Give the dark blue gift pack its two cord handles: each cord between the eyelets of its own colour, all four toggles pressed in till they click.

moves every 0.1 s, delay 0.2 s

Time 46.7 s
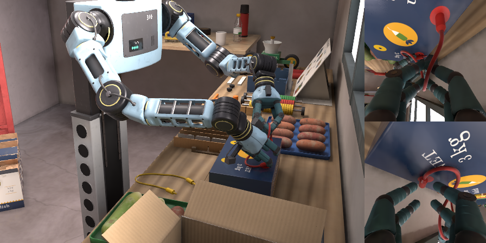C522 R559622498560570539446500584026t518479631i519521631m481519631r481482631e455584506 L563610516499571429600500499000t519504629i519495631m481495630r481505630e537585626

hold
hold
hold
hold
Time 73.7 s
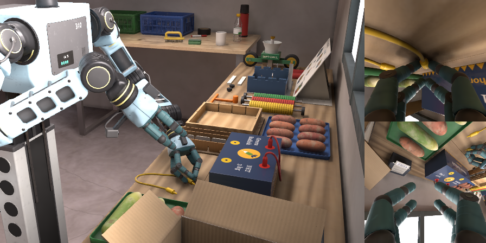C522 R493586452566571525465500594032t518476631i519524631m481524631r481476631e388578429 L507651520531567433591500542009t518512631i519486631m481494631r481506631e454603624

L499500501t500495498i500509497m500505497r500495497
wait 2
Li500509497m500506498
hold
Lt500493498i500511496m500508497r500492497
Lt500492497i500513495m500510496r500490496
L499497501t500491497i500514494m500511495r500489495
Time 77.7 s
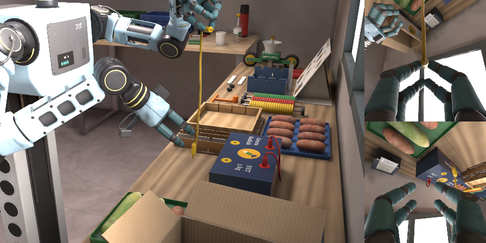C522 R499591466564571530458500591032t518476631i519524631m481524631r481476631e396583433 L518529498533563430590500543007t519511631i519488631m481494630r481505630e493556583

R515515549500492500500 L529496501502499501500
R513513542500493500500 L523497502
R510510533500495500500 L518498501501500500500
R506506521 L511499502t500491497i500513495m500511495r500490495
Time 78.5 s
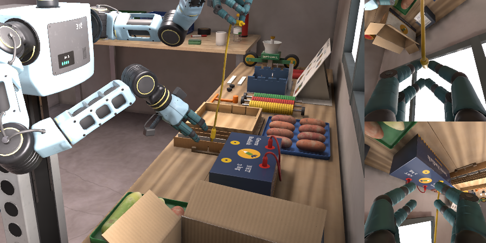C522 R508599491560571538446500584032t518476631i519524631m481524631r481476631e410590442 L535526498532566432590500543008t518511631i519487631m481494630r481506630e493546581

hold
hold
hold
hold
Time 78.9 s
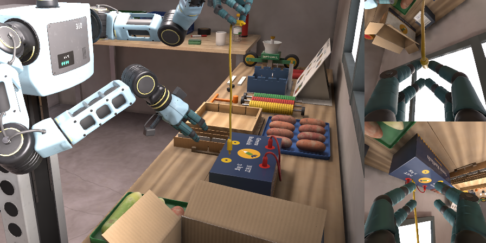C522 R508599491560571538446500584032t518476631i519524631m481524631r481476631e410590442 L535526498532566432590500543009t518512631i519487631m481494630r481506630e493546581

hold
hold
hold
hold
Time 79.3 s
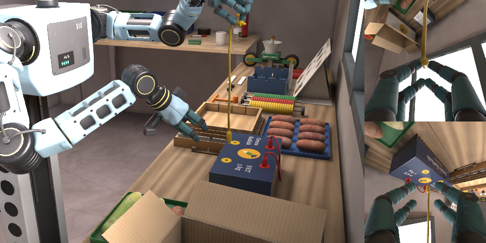C522 R508599491560571538446500584032t518476631i519524631m481524631r481476631e410590442 L535526498532566432590500543009t518512631i519487631m481494630r481506630e493546581

hold
hold
hold
hold
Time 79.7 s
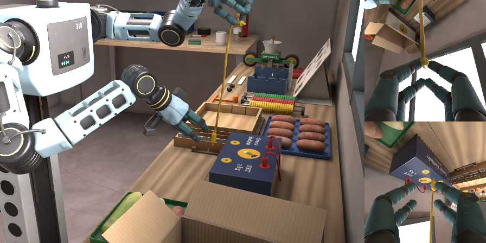C522 R508599491560571538446500584032t518476631i519524631m481524631r481476631e410590442 L535526498532566432590500543009t518512631i519487631m481494630r481506630e493546581

hold
hold
hold
hold
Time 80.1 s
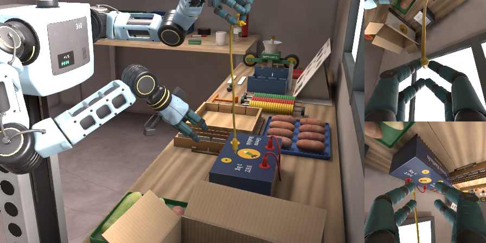C522 R508599491560571538446500584032t518476631i519524631m481524631r481476631e410590442 L535526498532566432590500543009t518512631i519487631m481494630r481506630e493546581

hold
hold
hold
hold
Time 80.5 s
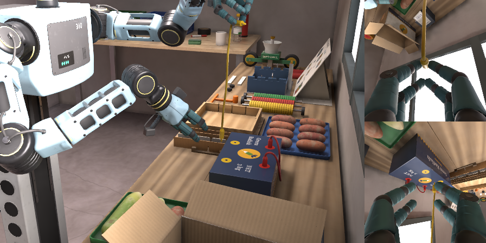C522 R508599491560571538446500584032t518476631i519524631m481524631r481476631e410590442 L535526498532566432590500543009t518512631i519487631m481494630r481506630e493546581

hold
hold
hold
hold
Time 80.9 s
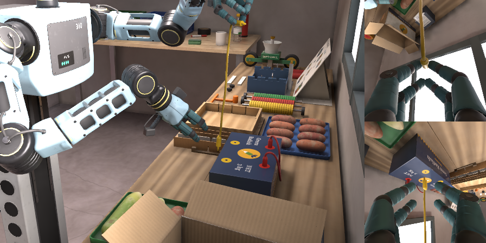C522 R508599491560571538446500584032t518476631i519524631m481524631r481476631e410590442 L535526498532566432590500543009t518512631i519487631m481494630r481506630e493546581

hold
hold
hold
hold
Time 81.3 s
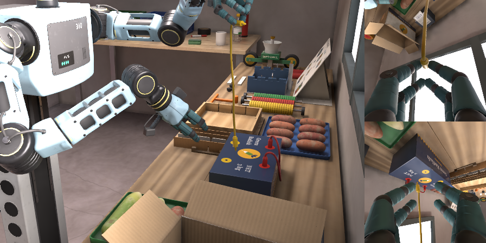C522 R508599491560571538446500584032t518476631i519524631m481524631r481476631e410590442 L535526498532566432590500543009t518512631i519487631m481494630r481506630e493546581

hold
hold
hold
hold
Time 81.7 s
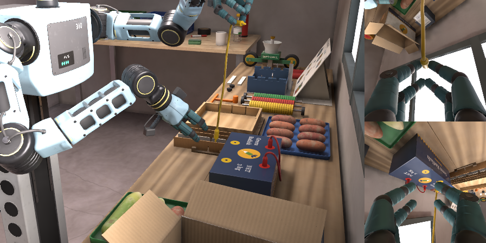C522 R508599491560571538446500584032t518476631i519524631m481524631r481476631e410590442 L535526498532566432590500543009t518512631i519487631m481494630r481506630e493546581

hold
hold
hold
hold
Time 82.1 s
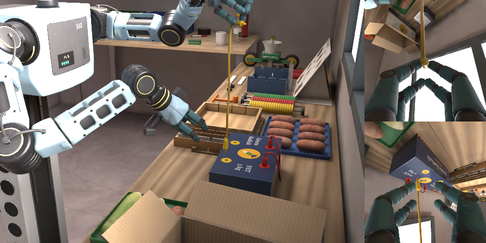C522 R508599491560571538446500584032t518476631i519524631m481524631r481476631e410590442 L535526498532566432590500543009t518512631i519487631m481494630r481506630e493546581

hold
hold
hold
hold
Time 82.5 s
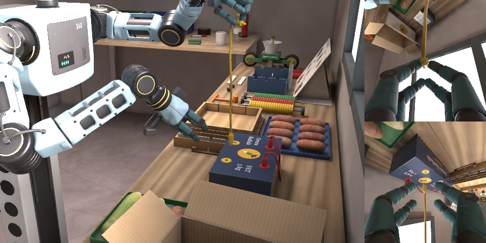C522 R508599491560571538446500584032t518476631i519524631m481524631r481476631e410590442 L535526498532566432590500543009t518512631i519487631m481494630r481506630e493546581

hold
hold
hold
hold
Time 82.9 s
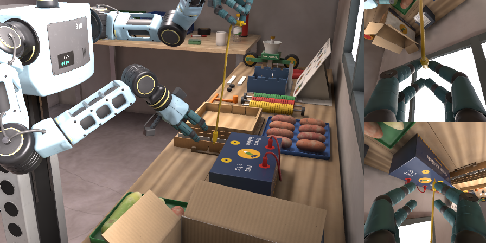C522 R508599491560571538446500584032t518476631i519524631m481524631r481476631e410590442 L535526498532566432590500543009t518512631i519487631m481494630r481506630e493546581

hold
hold
hold
hold
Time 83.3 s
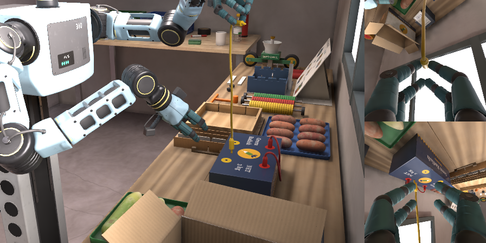C522 R508599491560571538446500584032t518476631i519524631m481524631r481476631e410590442 L535526498532566432590500543009t518512631i519487631m481494630r481506630e493546581

hold
hold
hold
hold
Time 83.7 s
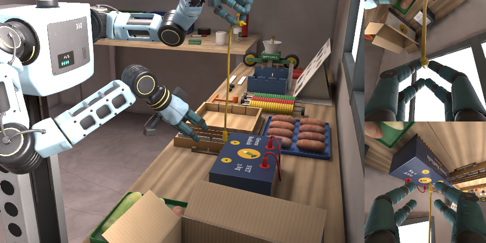C522 R508599491560571538446500584032t518476631i519524631m481524631r481476631e410590442 L535526498532566432590500543009t518512631i519487631m481494630r481506630e493546581

hold
hold
hold
hold
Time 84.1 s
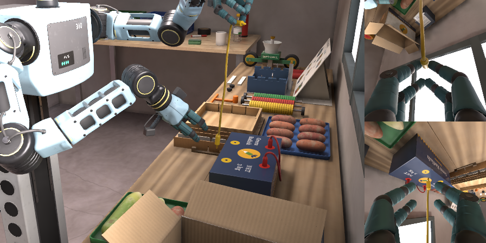C522 R508599491560571538446500584032t518476631i519524631m481524631r481476631e410590442 L535526498532566432590500543009t518512631i519487631m481494630r481506630e493546581

hold
hold
hold
hold
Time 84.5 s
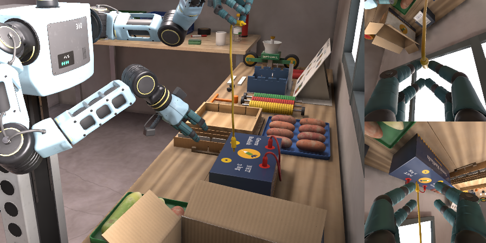C522 R508599491560571538446500584032t518476631i519524631m481524631r481476631e410590442 L535526498532566432590500543009t518512631i519487631m481494630r481506630e493546581

hold
hold
hold
hold
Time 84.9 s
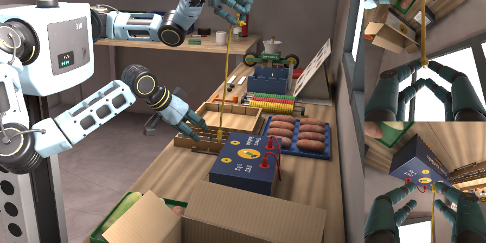C522 R508599491560571538446500584032t518476631i519524631m481524631r481476631e410590442 L535526498532566432590500543009t518512631i519487631m481494630r481506630e493546581

hold
R502504504500499500500 L499503501
R507509507 L499508501501500500500
R513515511 L499512501
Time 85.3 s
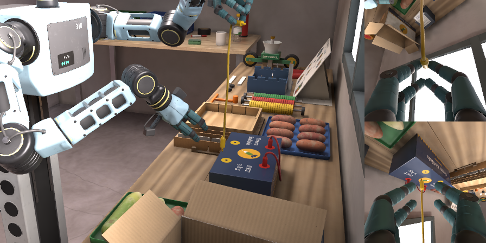C522 R508599491560571538446500584032t518476631i519524631m481524631r481476631e410590442 L535526498532566432590500543009t518512631i519487631m481494630r481506630e493546581

R519519514 L500515501
R521522517 L500514500
R522522517 L499512500
R518519515
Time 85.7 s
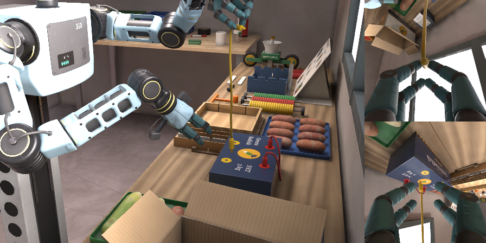C522 R511603493559571539445500584032t518476631i519524631m481524631r481476631e412591445 L535529498532567433590500543009t518512631i519487631m481494630r481506630e493548581

R514514511500500499500 L498503501
R508508507
hold
hold
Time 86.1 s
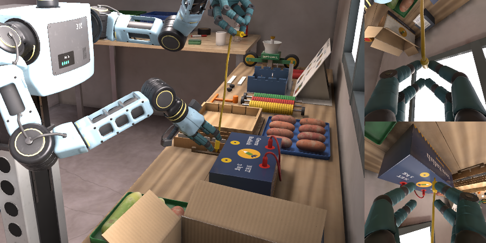C522 R518610498559571539445500584032t518476631i519524631m481524631r481476631e417593450 L535533498532567433590500543009t518512631i519487631m481494630r481506630e493550582

hold
hold
hold
hold
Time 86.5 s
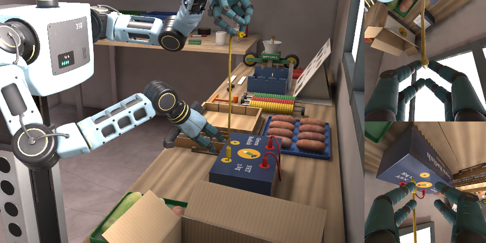C522 R519611499559570539445500584032t518476631i519524631m481524631r481476631e418593451 L535533498532567433590500543009t518512631i519487631m481494630r481506630e493551582

hold
hold
hold
hold
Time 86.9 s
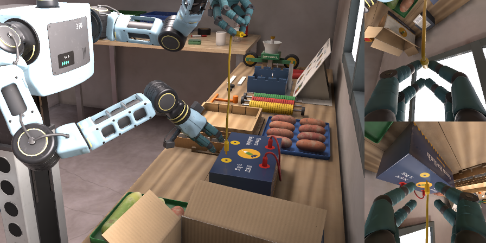C522 R519611499559570539445500584032t518476631i519524631m481524631r481476631e418593451 L535533498532567433590500543009t518512631i519487631m481494630r481506630e493551582

hold
hold
hold
hold
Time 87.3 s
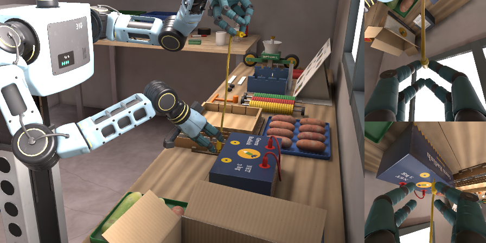C522 R519611499559570539445500584032t518476631i519524631m481524631r481476631e418593451 L535533498532567433590500543009t518512631i519487631m481494630r481506630e493550582

hold
hold
hold
hold
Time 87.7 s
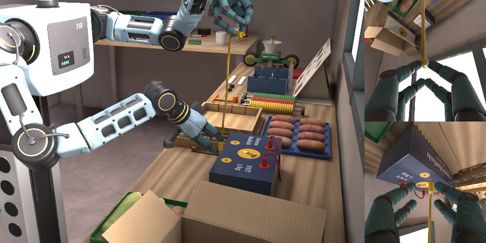C522 R519611499559570539445500584032t518476631i519524631m481524631r481476631e418593451 L535533498532567433590500543009t518512631i519487631m481494630r481506630e493550582

hold
hold
hold
hold
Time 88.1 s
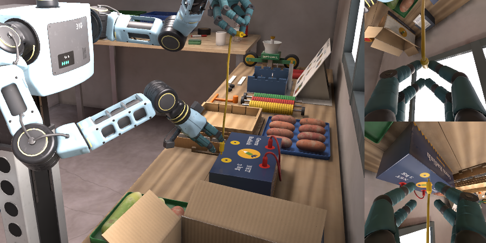C522 R519611499559570539445500584032t518476631i519524631m481524631r481476631e418593451 L535533498532567433590500543009t518512631i519487631m481494630r481506630e493550582

hold
hold
hold
hold
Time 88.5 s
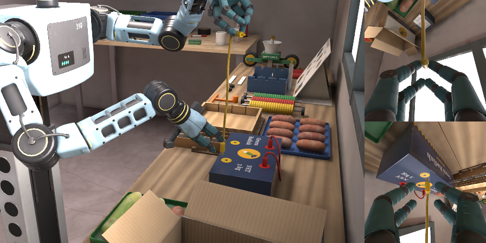C522 R519611499559570539445500584032t518476631i519524631m481524631r481476631e418593451 L535533498532567433590500543009t518512631i519487631m481494630r481506630e493550582

hold
hold
hold
hold
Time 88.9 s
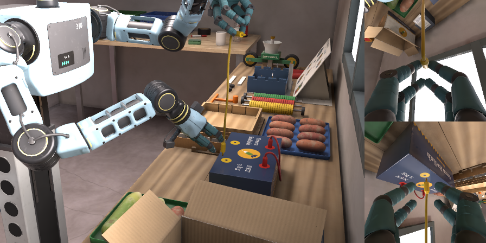C522 R519611499559570539445500584032t518476631i519524631m481524631r481476631e418593451 L535533498532567433590500543009t518512631i519487631m481494630r481506630e493550582

hold
R504500505t500504500i500496500m500495500r500505500
R510502509t500504499i500494499m500495499r500505499
R515503512t500504500i500496500m500496500r500504500
R517504514t500504499i500494499m500494499r500506499
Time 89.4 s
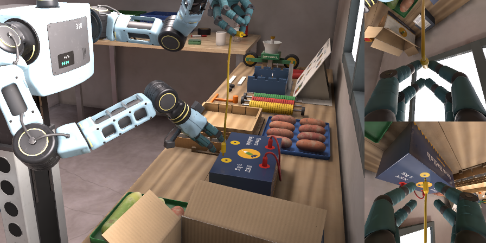C522 R520611499559570539445500584029t518478631i519523631m481523631r481477631e418593451 L535533498532567433590500543009t518512631i519487631m481494630r481506630e493550582

R518504515500501500500t501500500i500500501m500501500r500499500
R518504515m500500501r500500501
R517503515t500499501m500501501r500499501
R515502513i500501500
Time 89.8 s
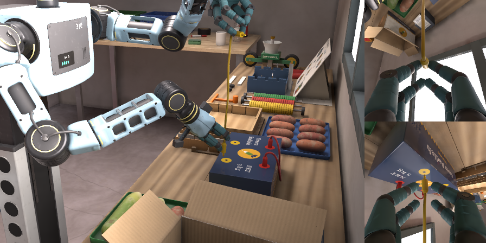C522 R526613504559571539446500584021t518481631i519518631m481519631r481481631e423592455 L535533498532567433590500543009t518512631i519487631m481494630r481506630e493550582

R510502509
hold
hold
hold
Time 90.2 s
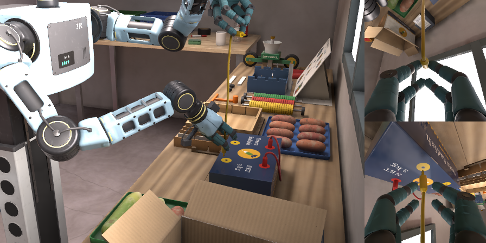C522 R531614507559571538446500584024t518480631i519520631m481520631r481480631e428592459 L535533498532567433590500543009t518512631i519487631m481494630r481506630e493550582

hold
hold
hold
R499500500
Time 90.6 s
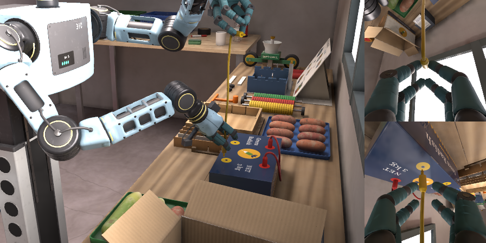C522 R531614508560571538446500584024t518480631i519520631m481520631r481480631e428591460 L535533498532567433590500543009t518512631i519487631m481494630r481506630e493551582

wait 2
R500500499
R501500499
R502499499
R501499499
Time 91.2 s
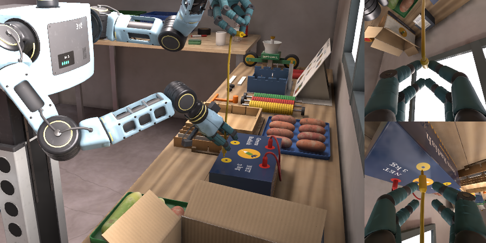C522 R531614507560571538446500584024t518480631i519520631m481520631r481480631e428591460 L535533498532567433590500543009t518512631i519487631m481494630r481506630e493551582

hold
Lt500494497i501508497
Rt500506500i500495500m500494500r500506500
R499500500
